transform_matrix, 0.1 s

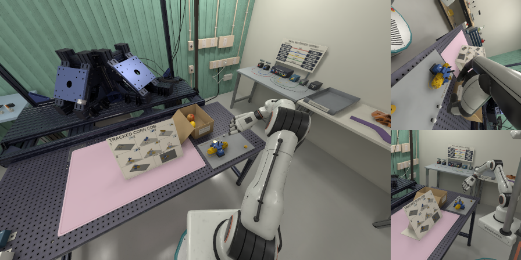R 670 -143 172, 39 25 -89, -45 89 5, 26, tips 23 34 154, 24 99 156, 9 62 105, -14 57 94, -30 56 85. Base. Camera 24 153 848, 71 -2 -71, -3 -100 0
matrix: -0.804 -0.452 0.387 0.670 -0.380 0.891 0.250 -0.143 -0.457 0.054 -0.888 0.172; gripper: 0.026; thumb: 0.023 0.034 0.154; index: 0.024 0.099 0.156; middle: 0.009 0.062 0.105; ring: -0.014 0.057 0.094; little: -0.030 0.056 0.085
base: 0.000 0.000 0.000

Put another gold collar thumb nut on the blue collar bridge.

matrix: -0.808 -0.444 0.388 0.667 -0.373 0.894 0.247 -0.178 -0.456 0.055 -0.888 0.164; gripper: 0.025; index: 0.023 0.099 0.156; little: -0.030 0.056 0.084
